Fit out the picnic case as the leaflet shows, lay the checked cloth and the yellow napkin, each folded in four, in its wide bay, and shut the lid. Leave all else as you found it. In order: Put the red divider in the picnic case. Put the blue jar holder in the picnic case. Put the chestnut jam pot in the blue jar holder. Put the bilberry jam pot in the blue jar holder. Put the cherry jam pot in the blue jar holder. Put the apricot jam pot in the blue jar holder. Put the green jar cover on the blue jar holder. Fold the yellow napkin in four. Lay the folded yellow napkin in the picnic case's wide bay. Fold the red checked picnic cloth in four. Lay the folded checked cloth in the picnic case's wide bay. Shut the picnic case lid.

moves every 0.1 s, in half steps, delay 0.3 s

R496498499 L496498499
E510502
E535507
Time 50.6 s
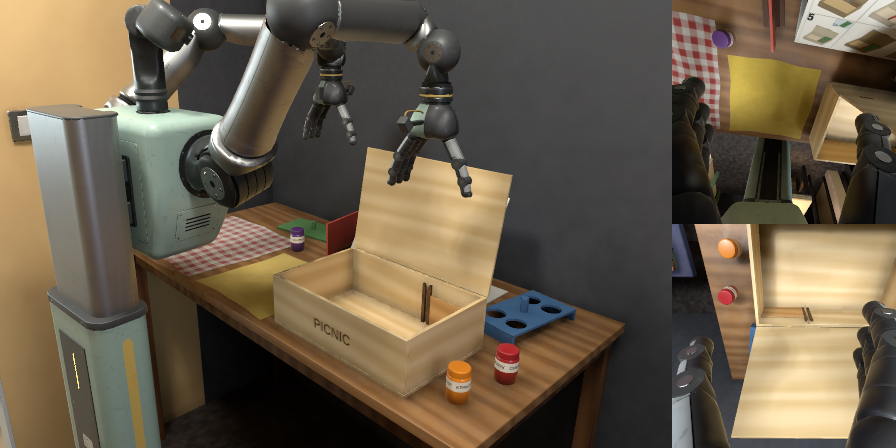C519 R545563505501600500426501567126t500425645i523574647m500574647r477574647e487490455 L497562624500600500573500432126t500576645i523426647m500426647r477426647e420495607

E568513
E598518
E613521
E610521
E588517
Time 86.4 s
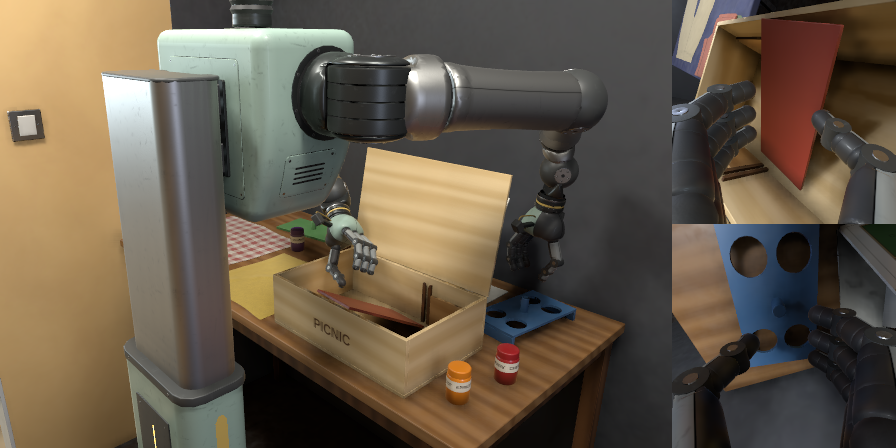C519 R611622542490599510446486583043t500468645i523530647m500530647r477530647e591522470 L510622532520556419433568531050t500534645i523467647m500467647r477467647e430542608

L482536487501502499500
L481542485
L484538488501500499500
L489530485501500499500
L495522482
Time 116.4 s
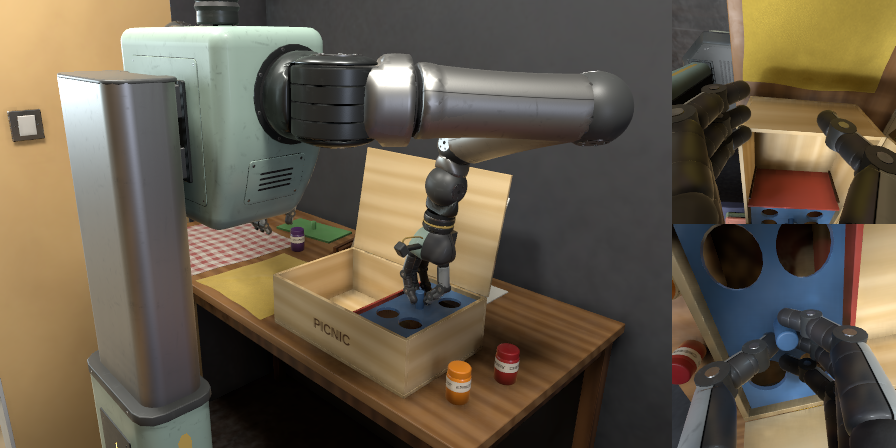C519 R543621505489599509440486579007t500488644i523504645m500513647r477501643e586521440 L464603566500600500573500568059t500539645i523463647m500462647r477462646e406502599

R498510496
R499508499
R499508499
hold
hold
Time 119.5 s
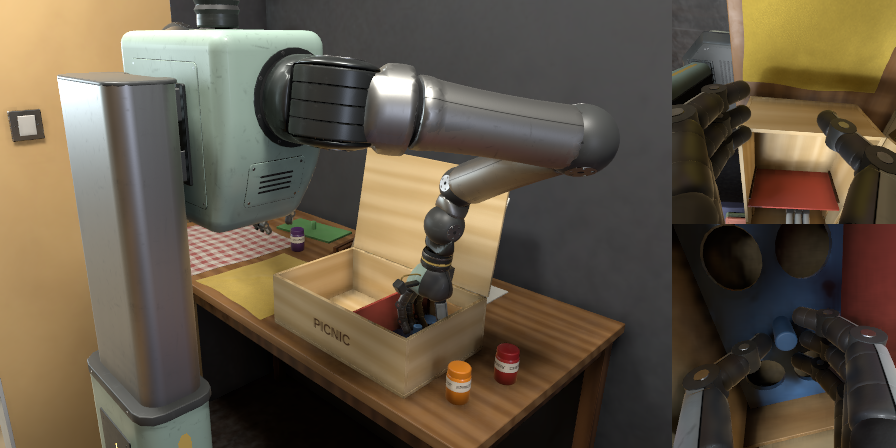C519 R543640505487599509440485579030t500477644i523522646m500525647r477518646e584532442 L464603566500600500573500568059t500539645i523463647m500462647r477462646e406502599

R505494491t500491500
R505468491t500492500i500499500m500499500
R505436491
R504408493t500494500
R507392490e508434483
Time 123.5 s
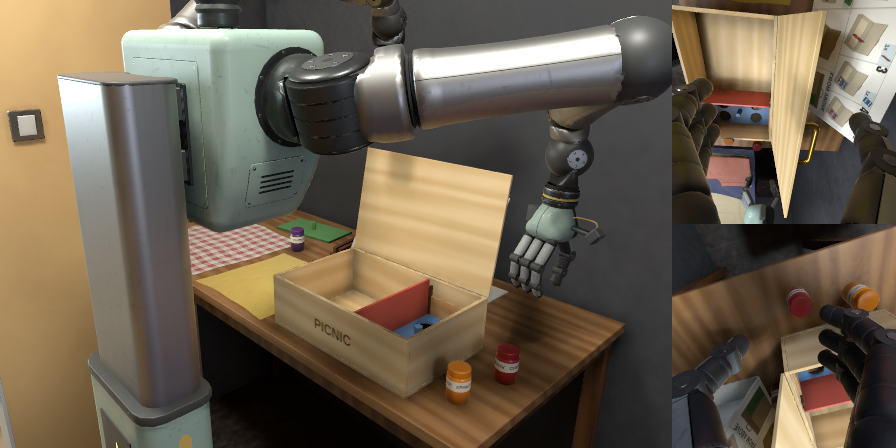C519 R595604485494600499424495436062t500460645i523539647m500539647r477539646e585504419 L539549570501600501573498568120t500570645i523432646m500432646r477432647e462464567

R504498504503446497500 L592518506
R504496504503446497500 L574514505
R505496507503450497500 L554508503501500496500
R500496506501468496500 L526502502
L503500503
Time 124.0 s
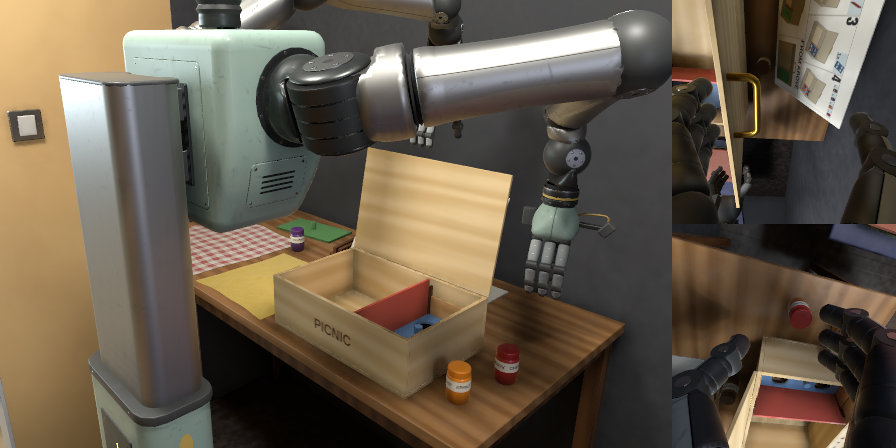C519 R598604487498600499461498408062t500460645i523539647m500539647r477539646e585502421 L565554571501600502574498568120t500570645i523432646m500432646r477432647e490478547

hold
R496498499
hold
hold
L493500499
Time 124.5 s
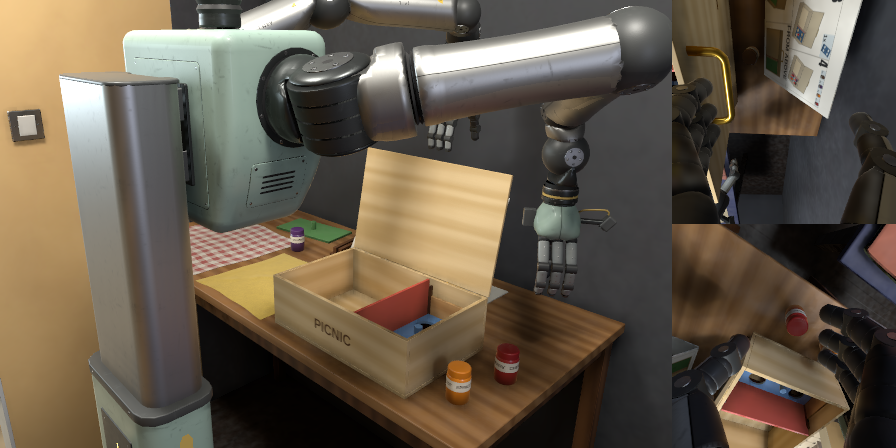C519 R598604488500600500479500402062t500460645i523539647m500539647r477539646e585502421 L571554572503600502573497568120t500570645i523432646m500432646r477432647e493482544

L490500499
hold
hold
hold
L494500497
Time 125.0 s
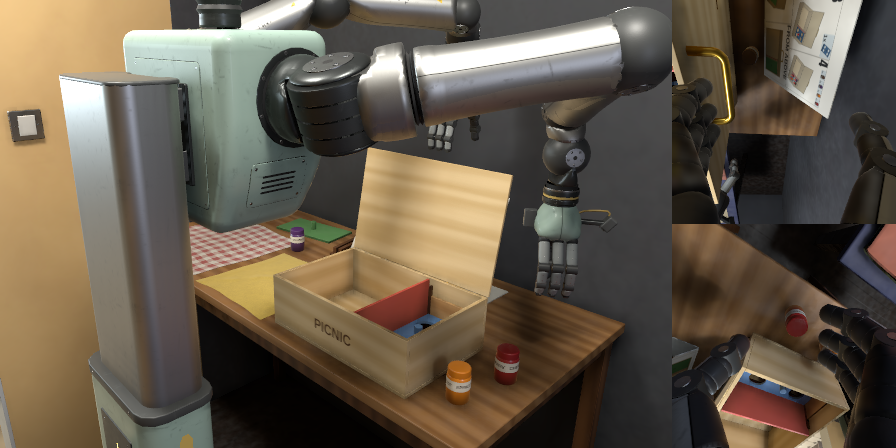C519 R598604487500600500479500402062t500460645i523539647m500539647r477539646e585502421 L571555571503600502573496568120t500570645i523432646m500432646r477432647e493482545

L493510499
L490526499497500503500
L487540499496500504500
L487544499496500504500
L487542499497500503500
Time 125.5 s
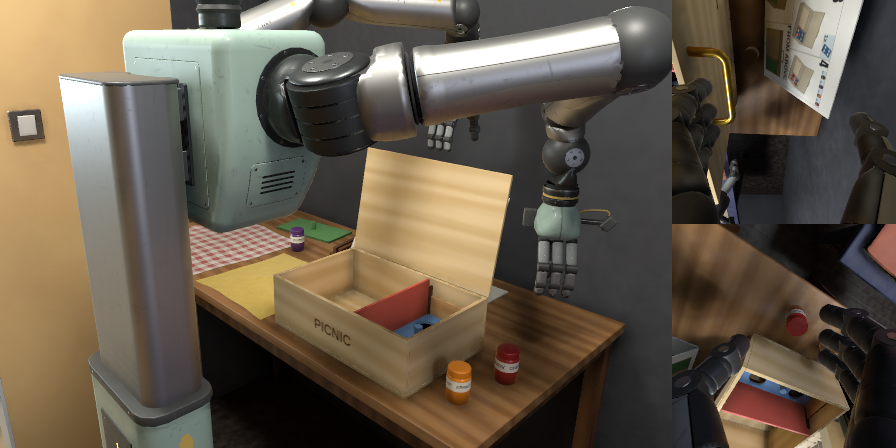C519 R598604487500600500479500402062t500460645i523539647m500539647r477539646e585502421 L570556571502600502573497568120t500570645i523432646m500432646r477432647e493483545

L487542499497500503500
L489540498496500504500
L487540499496500504500
L489534501r500501500
L490518502500500500500
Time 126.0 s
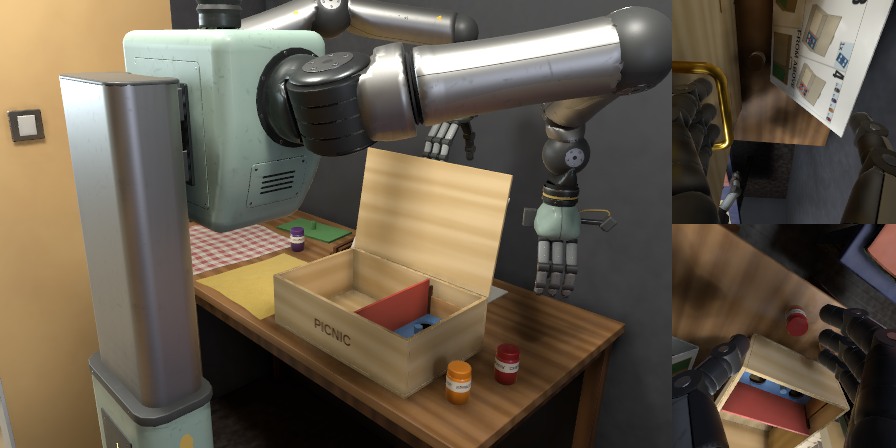C519 R598604487500600500479500402062t500460645i523539647m500539647r477539646e585502421 L569569571498600498573503568121t500570645i523431646m500432646r477431647e495489548

R496498502500500500500 L483500498t500499500i500502501m500501501r500501500
L472490486
L462486476t500497500i500504500m500505500r500503500
L459486474501502499500t500496500i500504500m500505500r500505500
L459488474t500496500
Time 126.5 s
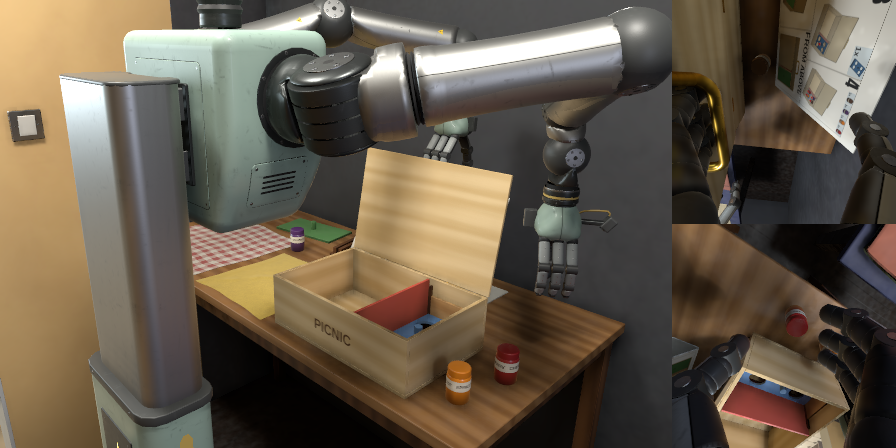C519 R599604487500600500478500402062t500460645i523539647m500539647r477539646e585502421 L566573569496600497573505569120t500569645i523434647m500432647r477432647e493489551

L459490474t500497500i500503499m500505500r500504500
L460492472501502499500t500495500i500503499m500505500r500504500
L460494472t500492500i500503500m500505500r500504500
L459494474t500490500i500504500m500505500r500507500
L459496474500500500500t500491500i500505500m500505500r500504500
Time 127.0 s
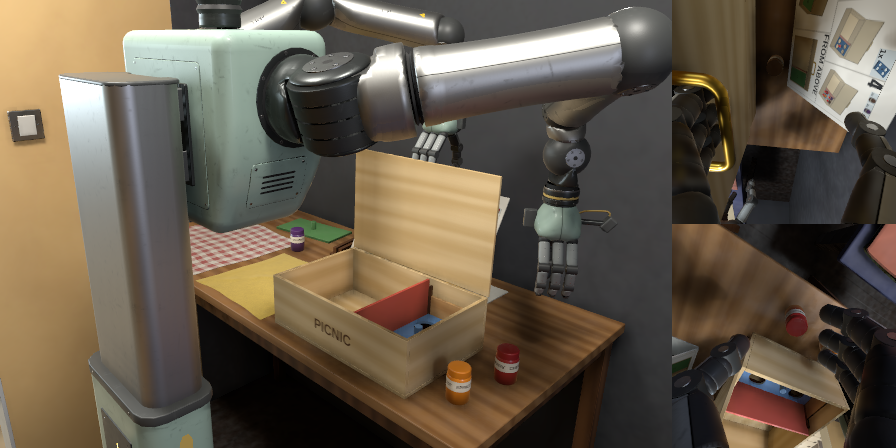C519 R599604487500600500479500402062t500460645i523539647m500539647r477539646e585502421 L558571562497600498573503568109t500565645i523440647m500438647r477438647e484481560

L460498472501500499500t500492500i500507500m500507500r500506500
L460500472t500493500i500508500r500508500
L460500472t500494500i500510500m500507500r500511500
L460502472500502500500t500494500i500504500r500511500
L458506469t500494500i500504500m500505500r500505500
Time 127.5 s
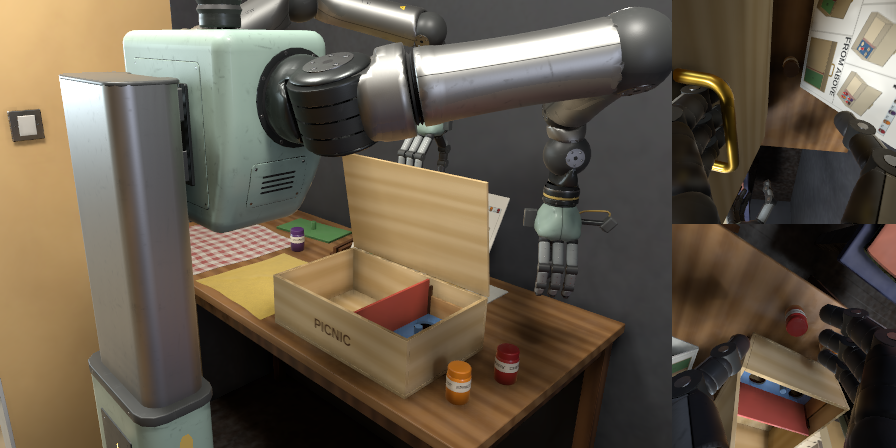C519 R599604487500600500479500402062t500460645i523539647m500539647r477539646e585502421 L549570553499600499572501569089t500554645i523448647m500447647r477445647e477478566

L455508467501502499500t500494500i500503500m500505500r500504500
L453512463t500500499m500505500
L447516460t500499500
L449520459t500499500e491504510
L453524463t500499500r500502500e496506507
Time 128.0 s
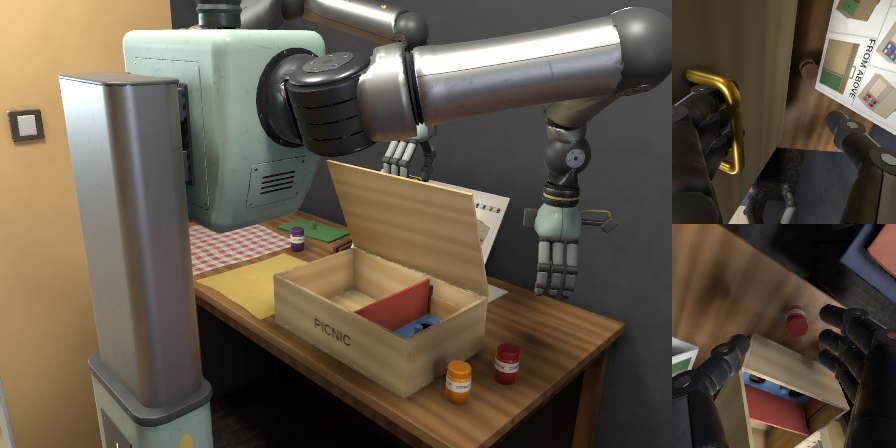C519 R599604487500600500479500402062t500460645i523539647m500539647r477539646e585502421 L538573543500600500573500568074t500546645i523456647m500455646r477456647e472478571

L463518472t500494500i500504500m500504500r500504500
Lt500488499i500507499m500507500r500507500
Lt500485498i500508499m500509499r500507499
L494498503t500502500i500498500m500498500r500497500
L494498503r500494500
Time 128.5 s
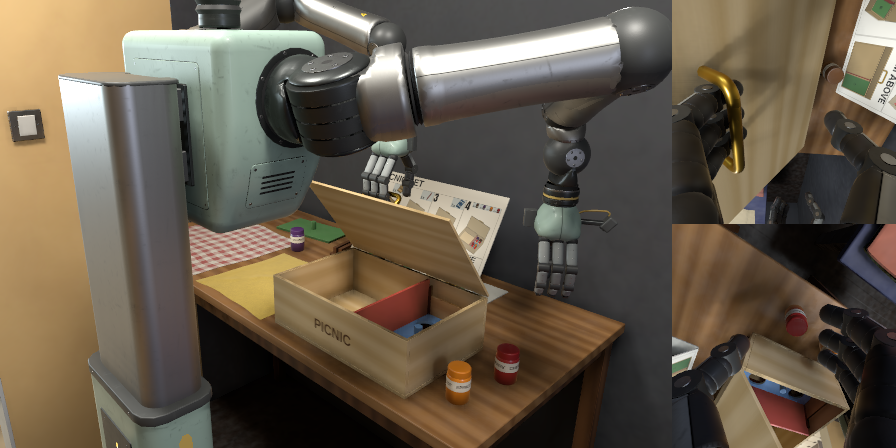C519 R598604487500600500479500402062t500460645i523539647m500539647r477539646e585502421 L529578535500600500573500568066t500543645i523459647m500459647r477460647e471479573

Li500494500r500493500
Lt500505500
R497496506500498500500 Li500497499r500499500
R507494528501492501500e500492533 Lr500501500
R518494554504484501500
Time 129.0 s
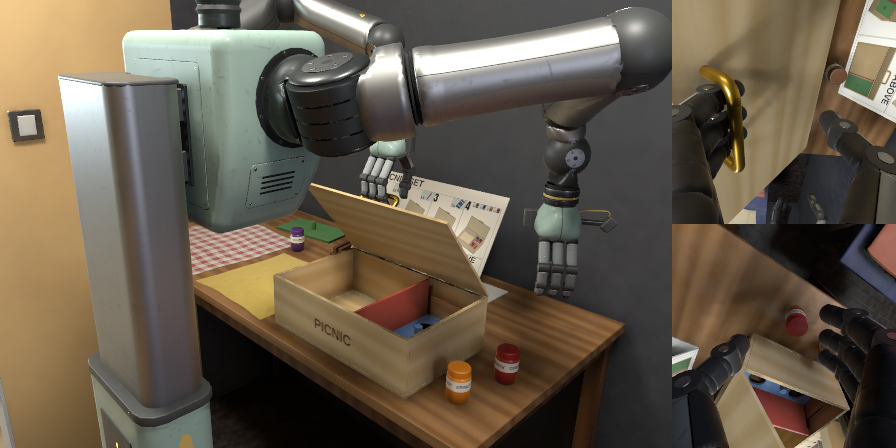C519 R599604487500600500479500402062t500460645i523539647m500539647r477539646e585502421 L529578535500600500573500568067t500543645i523457647m500458647r477457647e471479573

R521494581506476500500 Li500499500
R510496596506470500500
R488498605507466501500 Li500500501
R464500605507466501500 Li500501500r500502500
R444502598507466501500
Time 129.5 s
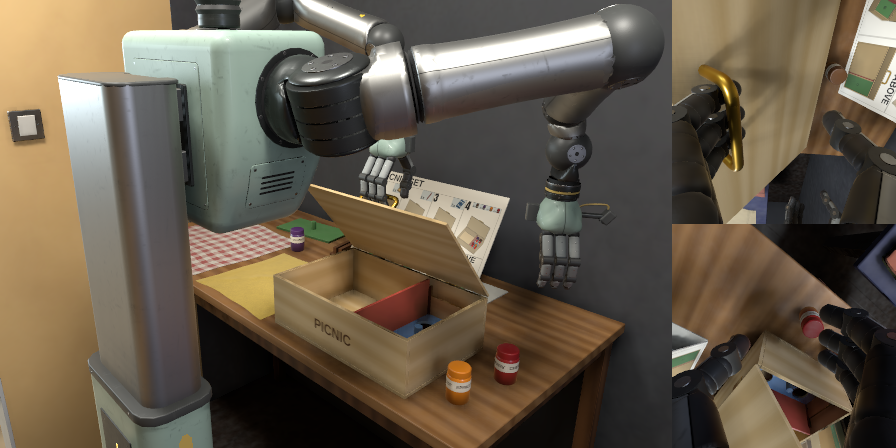C519 R603603504499600503496503400062t500460645i523539647m500539647r477539646e584501436 L529578535500600500573500568070t500545645i523455646m500457647r477456646e471479573

R429504590506468500500 Li500502500
R425506586506470500500 Lm500501500
R420506584507470501500e474504573 Li500502500r500502500
R420506584506470503500
R422508583506468503500 Li500502500
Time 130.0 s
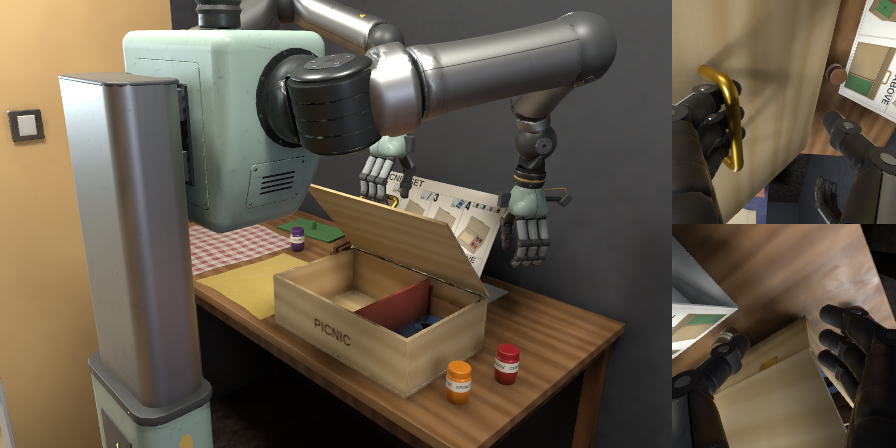C519 R590605527496600507524508403062t500460645i523539647m500539647r477539646e580503457 L529578535500600500573500568070t500544645i523456647m500457647r477456647e471479573

R420522579507466501500 Lr500502500
R422538567507466501500 Li500502500
R437556543507466501500
R453568519507470501500
R472562501506478503500 Li500502500
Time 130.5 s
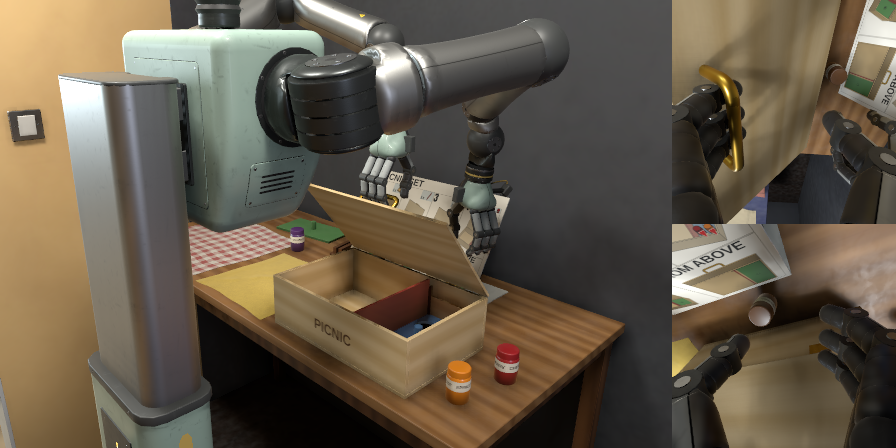C519 R566611551491599510555514417062t500459645i523539647m500539647r477539646e571506475 L529578535500600500573500568070t500544645i523456647m500457647r477457647e471479573

R484550494504484501500
R493526493503492500500
hold
Li500503500
R497498500
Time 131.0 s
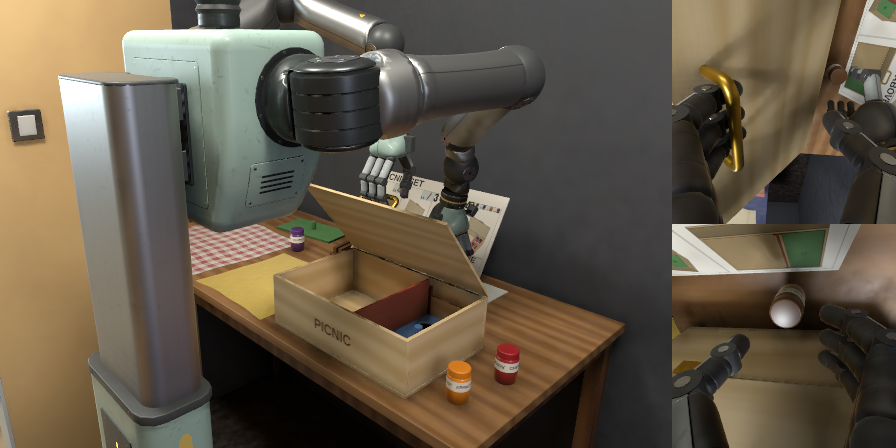C519 R559625553488598512569517430062t500459645i523539647m500539647r477539646e569515479 L529578535500600500573500568070t500544645i523457647m500457647r477457647e471479573

hold
hold
R497498500
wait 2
R493522507
R489544512
R492550509499498499500
R496548504 Li500502500
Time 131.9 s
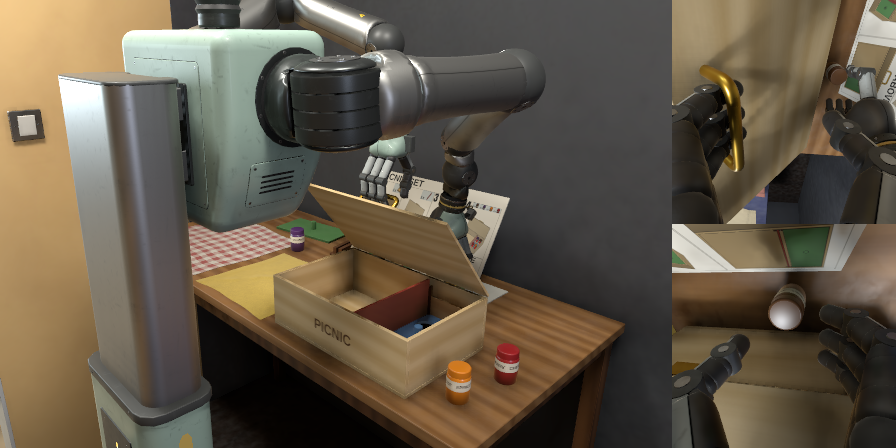C519 R559625553488598513569518430062t500459645i523539647m500539647r477539646e569516480 L529578535500600500573500568070t500544645i523457647m500457647r477457647e471479573

R496546502
R497540500
R499522499
R499506499
hold
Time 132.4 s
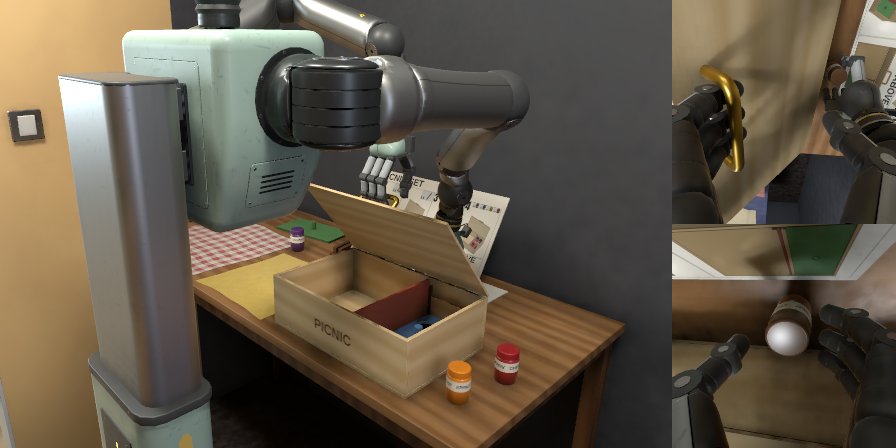C519 R558640555488599512570517430062t500459645i523539647m500539647r477539646e565525484 L529578535500600500573500568069t500544645i523457647m500457647r477457647e471479573

Rt500502500i500498500m500498500r500498500
Rt500505500i500495500m500495500r500495500 Lr500501500
Li500501500
Rt500505500i500495500m500495500r500495500
Rt500505500i500495500m500495500r500495500
Rt500505500i500495500m500495500r500495500
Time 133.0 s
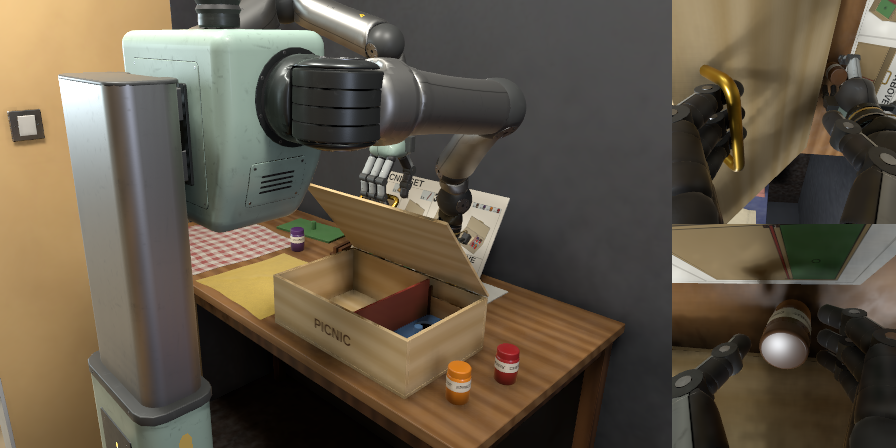C519 R558641555488599512570517430056t500462645i523535647m500536647r477536646e565526484 L529578535500600500573500568069t500544645i523457647m500457647r477457647e471479573

Rt500505500i500495500m500495500r500495500
Rt500505500i500495500m500495500r500495500
Rt500505500i500495500m500499500r500495500
Rt500505500i500495500m500501500r500495500 Lr500500501
Rt500505500i500495500r500495500
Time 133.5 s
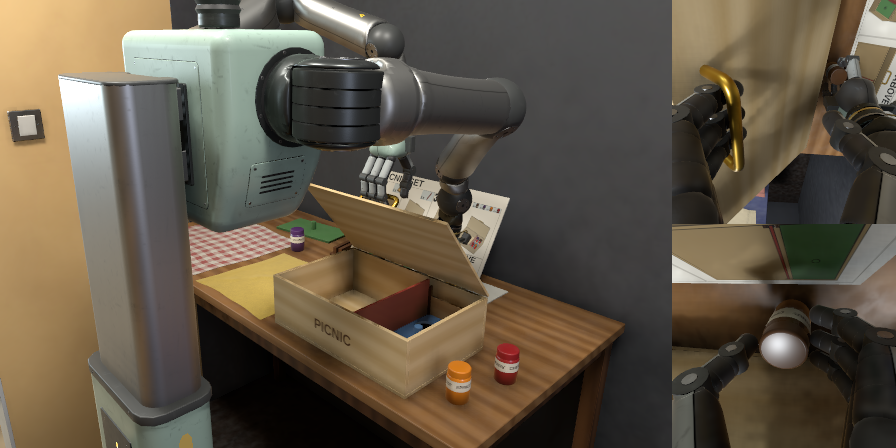C519 R558641555488599512570517430043t500469645i523528647m500530647r477529646e565526484 L529578535500600500573500568069t500544645i523457647m500457647r477457647e471479573

Rt500501500i500495500r500495500
Rt500499500i500495500r500496500 Lr500501500
Ri500495500r500496500
Ri500495500r500496500 Lr500501499
Ri500495500r500496500
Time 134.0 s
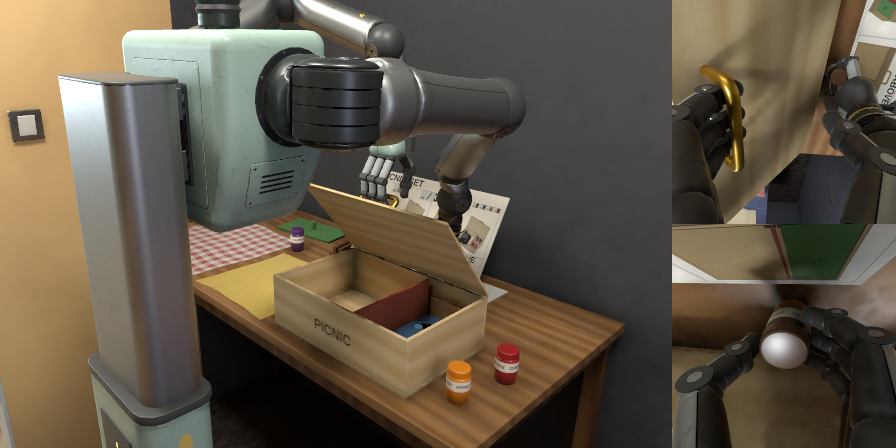C519 R558641555488599512570517430042t500472645i523522647m500531647r477522646e565526484 L529578535500600500573500568069t500544645i523457647m500457647r477457647e471479573

Ri500495500r500496500 Lr500500499
Ri500499500r500495500
Rt500502500i500499500m500499500r500501500
Rt500507498i500497498m500497499r500499499
Rt500511497i500495498m500495499r500497499
hold
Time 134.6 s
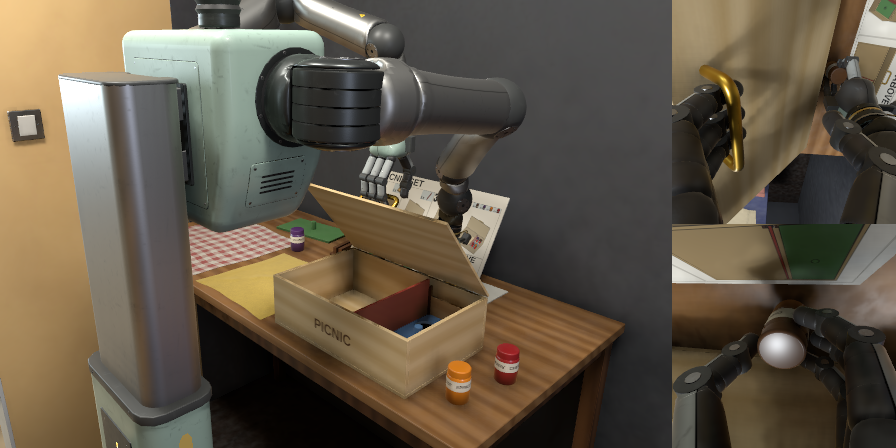C519 R558641555488599512570517430043t500470645i523517647m500531647r477518647e565526484 L529578535500600500573500568069t500544645i523457647m500457647r477457646e471479573

Ri500495499m500496500r500495499
Rm500495499
Rr500495498
Lr500501500
hold
R497494500
R497468500
R499434499
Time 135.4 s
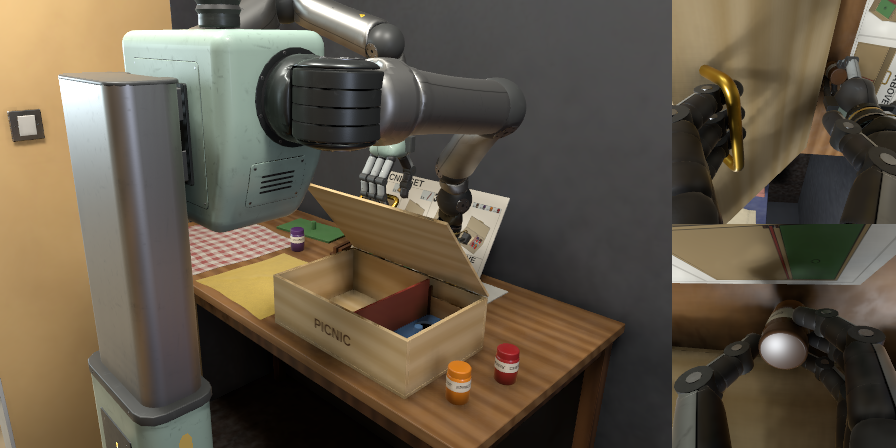C519 R558641555488599512570517430039t500473645i523516647m500529646r477518646e565526484 L529578535500600500573500568069t500544645i523457647m500457647r477457646e471479573

R504406493t500509498i500495498
R509394484500504500500t500510497i500494498m500495499r500494498
R532408462500522500500t500512497i500493498m500494499 Lr500501501
R555430437499542501500r500493498
R571458416499552501500
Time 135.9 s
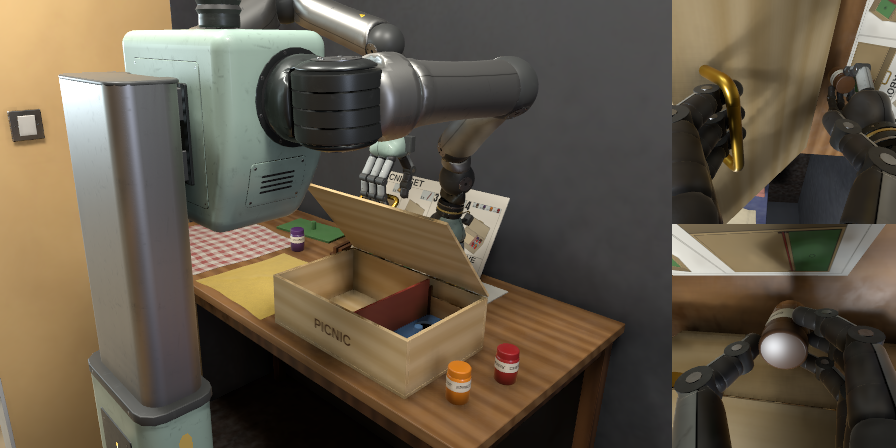C519 R559623554488599512569517430039t500473645i523516647m500529646r477518646e569514479 L529578535500600500573500568069t500544645i523457647m500457647r477457646e471479573

R578472409500556500500t500512497e542486406
R581478406500556500500e535488405
R579476407500556500500
R576478407497556500500 Lr500501499
R575478409499556499500 L499496504
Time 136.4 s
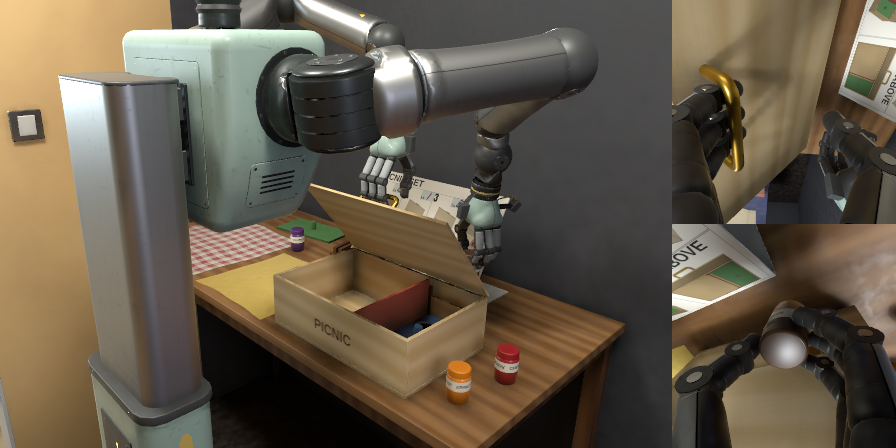C519 R579611533495598517530518406038t500473645i523516647m500529646r477518646e582506453 L529578535499600500573500568069t500544645i523457647m500457647r477457647e471479573

R568478405499558499500 L515484516r500501499
R549480401500560500500 L535472529500502500500
R521482400499562499500e499498409 L546470539
R491488403499560499500e493498418 L543476539t500502500i500499500m500498500r500499500
R462490411499556499500 L533482535
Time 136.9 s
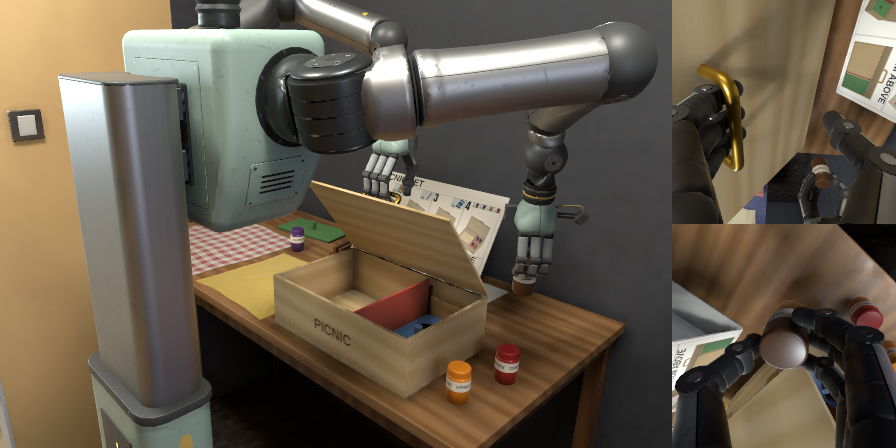C519 R599606506504598517476518405038t500473645i523516647m500529646r477518646e586506426 L533575538499600500573500568069t500544645i523457647m500457647r477457646e471478572

R442494421497552500500 L527486530499500499500i500498500m500498500
R442496439497542500500 L522490526t500504500i500495500m500495500r500496500
R451496458499530499500 L521492525499500501500t500502500i500497500m500498500r500498500
R471498479500516500500 L521494524t500505500i500495500m500496500r500495500
R490498493 L522494523t500507500i500493500m500494500r500492500
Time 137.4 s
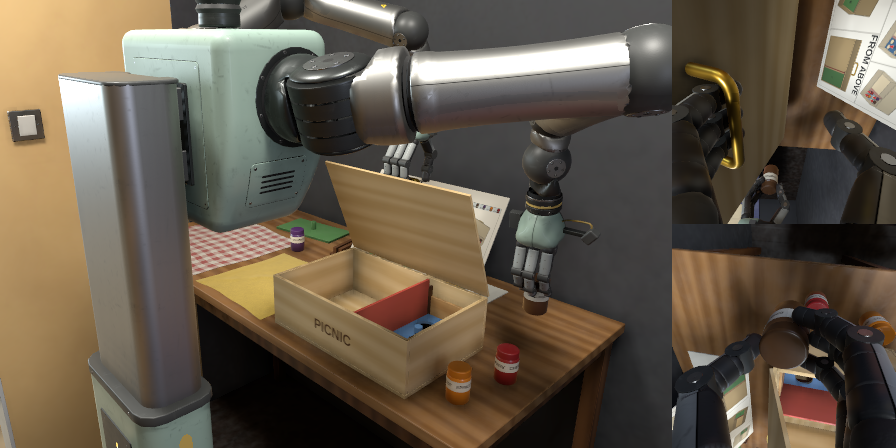C519 R590604483512598513432517428038t500473645i523516647m500529646r477518646e583507406 L543571547500600499574501568074t500546645i523455647m500454647r477455646e474478569

L522496523i500494500m500494500r500492500
L522496523t500501500i500500499m500499500r500498500
L519496523500500500500t500502500i500499500m500498500r500499500
L519498523r500502500
L522498523499500501500t500506500i500495500m500496500r500498500
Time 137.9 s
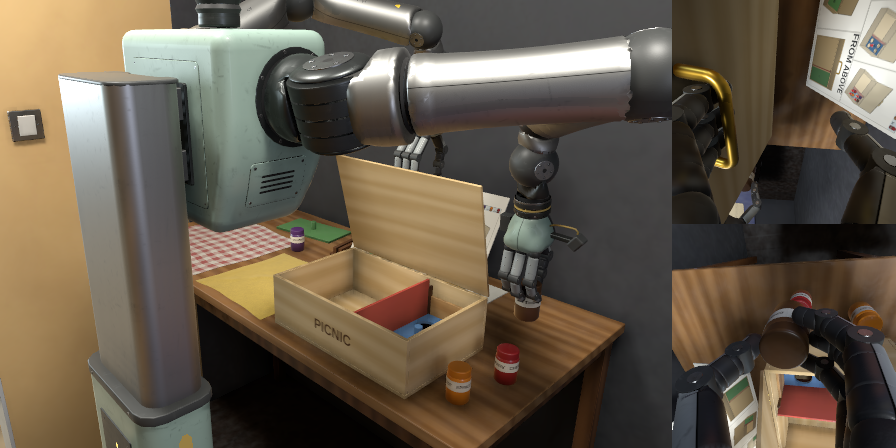C519 R587604481512598512427517433038t500473645i523516647m500529646r477518646e583508403 L550570553498600499574502568088t500553645i523447647m500447647r477445646e478479565

L522498523t500503500i500498500m500499500r500501500
L522498523t500505500i500496500m500497500r500497500
L519500523t500502500i500499500m500499500r500499500
L519502523t500505500i500496500m500497500r500495500
L519502523500500500500t500501500i500499500m500499500r500498500
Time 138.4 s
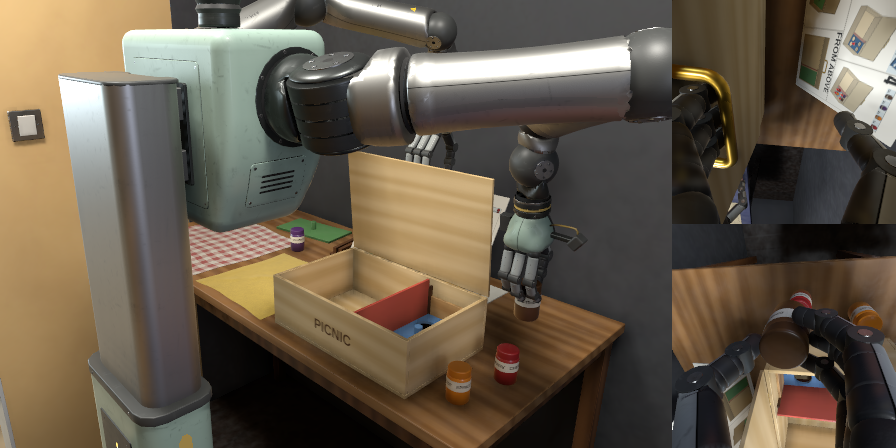C519 R587604481512598512428517433038t500473645i523516647m500529646r477518646e583508403 L557570559497600498574503568093t500556645i523445647m500445647r477445646e484481560

L521504522499500501500t500504500i500497500m500497500r500495500
L521504522t500507500i500494500m500494500r500495500
L521504522t500510500i500491500m500490500r500492500
L517504520t500509500i500491500m500491500r500493500
L508494510m500495500
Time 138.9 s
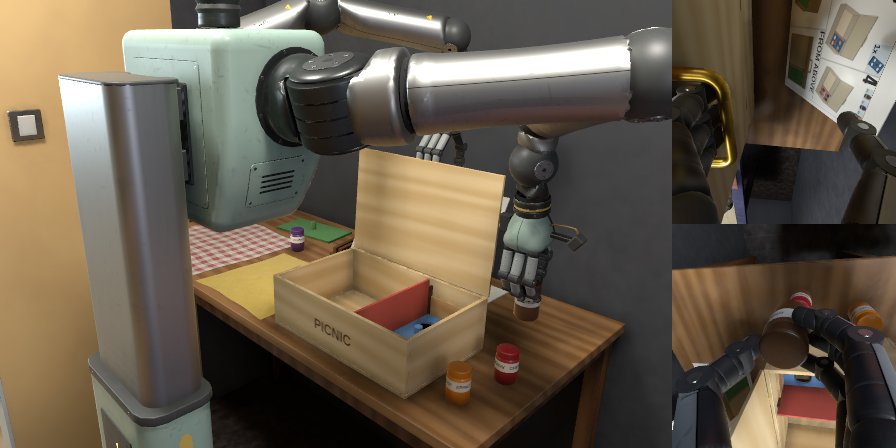C519 R587604481512598512428517433038t500473645i523516647m500529646r477518646e583508403 L564571566496600497574505567102t500560645i523441647m500440647r477439647e491487553

L494480500501500499500i500498500
L493460499503500497500
L496446502504500496500
L499438504505500494500
L496438502504500496500t500498500i500502500m500502500r500502500
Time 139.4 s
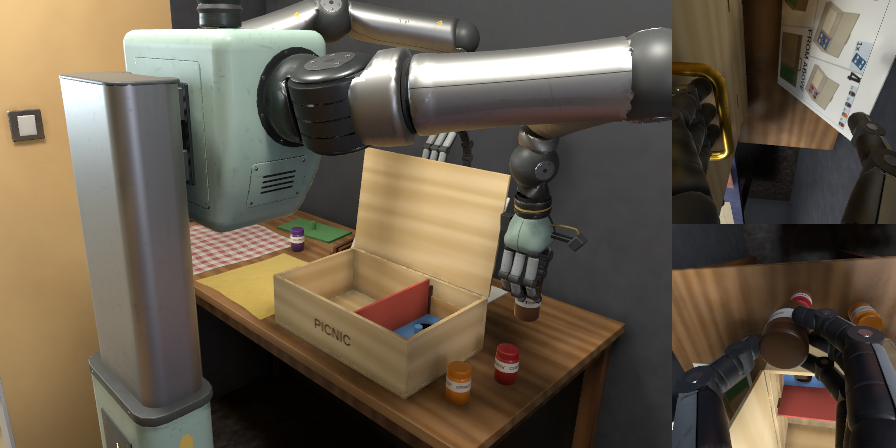C519 R587604481512598512428517433038t500473645i523516647m500529646r477518646e583508403 L567568568497600498574504567119t500569645i523432647m500432647r477432646e494487549

L480446501503500497500t500494500i500505500m500505500r500506500
L457454496501498496500t500491500i500508500m500508500r500509500
L426470492t500490500i500510500m500510500r500510500
R493496502 L403482488500500500500t500492500i500510500m500510500r500505500e414448571
L396486484t500494499i500505500m500504500r500505500e411446554
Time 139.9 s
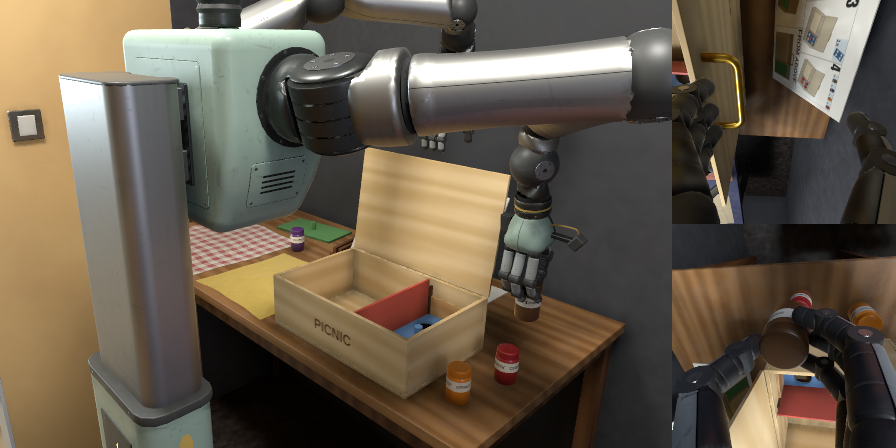C519 R588604480512599512428517433038t500473645i523516647m500529646r477518646e583508403 L563552568502600501573498568107t500563645i523438647m500438647r477439647e487476551

L407488480t500496499i500504500m500504500r500505500e423460540
L444492484t500503500r500504500
Lt500504500i500501500m500501500r500501500
Rt500511497i500493497m500493498 L499500499t500501500i500501500m500502500r500501500
Lm500501500
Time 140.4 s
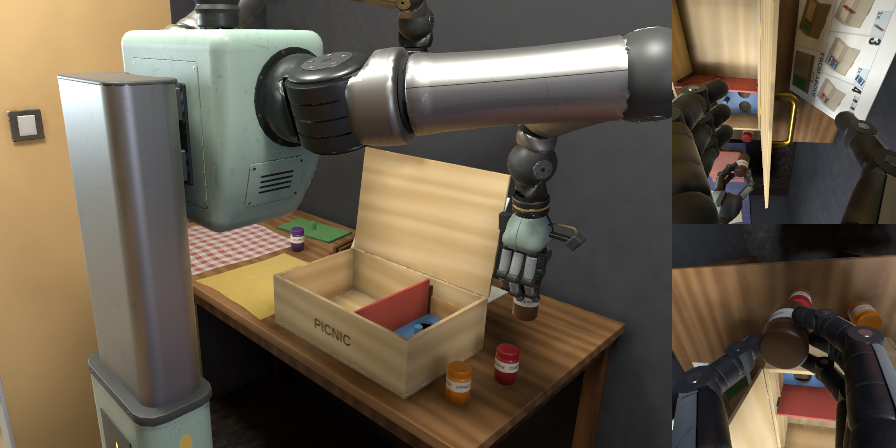C519 R587604481513598512428517433038t500473645i523516647m500529646r477518646e582508403 L542549565502600502574497568093t500557645i523446647m500445647r477446646e465464566

L492500500t500491500i500504500m500504500r500505500
R494494503 L470498497t500496500i500501500m500501500r500501500
R494492503499500499500 L453494495t500494500i500503500m500503500r500503500
R496494502 L463496496t500501500i500499500m500499500r500498500
L484498496t500501500
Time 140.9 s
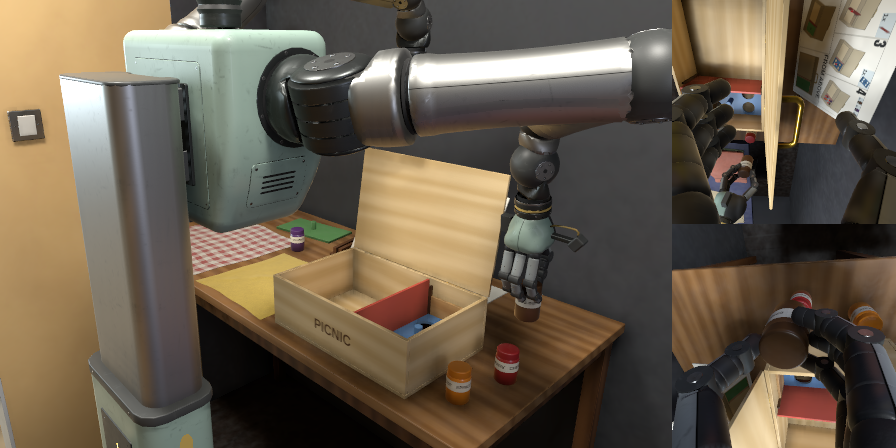C519 R587604481512599512428517433038t500473645i523516646m500529646r477518646e583508403 L539549564501600502574498568088t500554645i523448647m500448647r477449646e463464567

hold
hold
hold
hold
R494494500 L493498502
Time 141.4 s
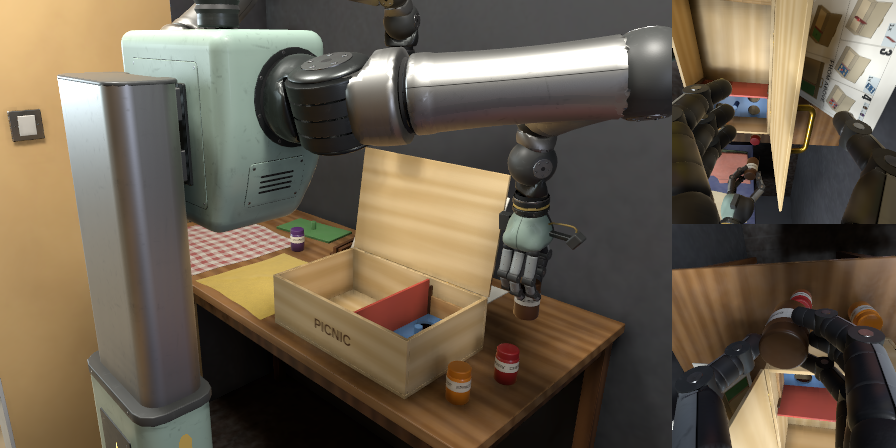C519 R587604481513599511428517433038t500473645i523516646m500529646r477518646e583508404 L536549564501600502574498568089t500555645i523448647m500448647r477447646e460463569

R494494500
L496498502
hold
hold
hold
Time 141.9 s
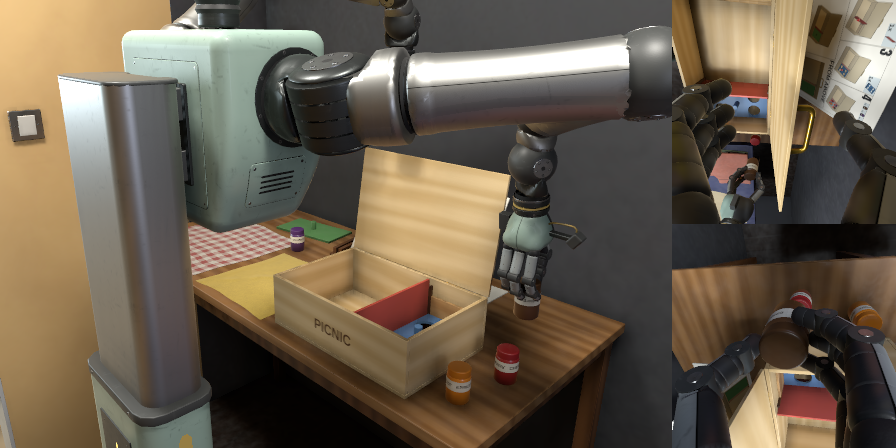C519 R587604481513599511428517433038t500473645i523516646m500529646r477518646e583508404 L536549564501600502574498568089t500555645i523447647m500448647r477447646e460463569

R473494521
R448492545e511482562
R432492565
R423492576
R415492579501498499500
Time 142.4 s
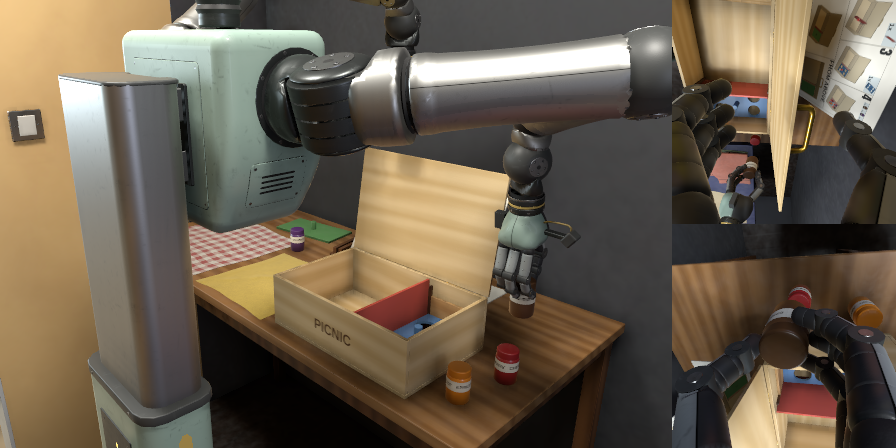C519 R580603487513599511428517433038t500473645i523516646m500529646r477518646e584506410 L536549564501600502574498568089t500555645i523447647m500448647r477447646e460463569

R419496575
R432512560e492500601
R450532543500500500500
R470548524
R488558508
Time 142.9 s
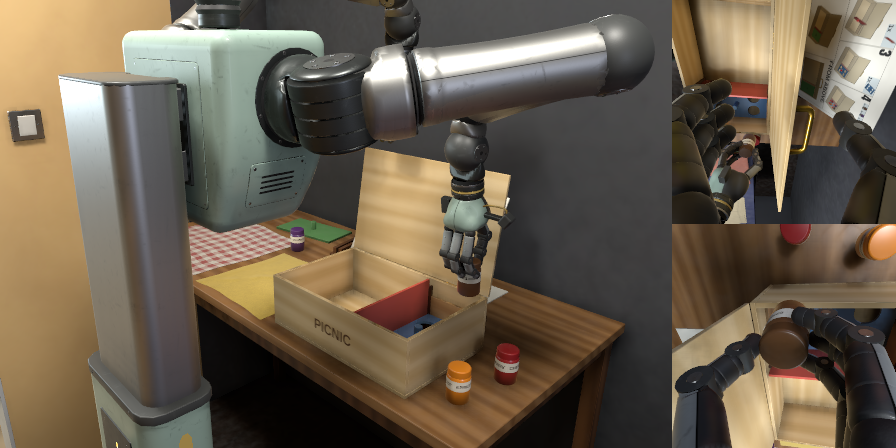C519 R560605506513598512428518433038t500473645i523516646m500529646r477518646e585503438 L536549564501600502574498568089t500555645i523447647m500448647r477447646e460463569

R496560502
R499554499
R497532497
hold
hold
